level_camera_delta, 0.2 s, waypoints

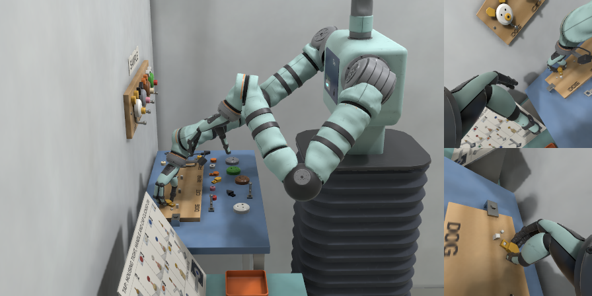R -178 770 1500, 0 100 0, -71 0 -71, 18, tips 12 22 104, 20 53 105, 5 54 105. L -38 546 1355, 0 100 0, 100 0 1, 81, tips 13 10 103, 18 -89 104, 3 -90 105. Base. Camera 1639, 0 37 93, 100 1 0

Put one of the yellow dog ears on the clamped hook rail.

R500500500500500500509t500495500i500506500m500506500 B500500500
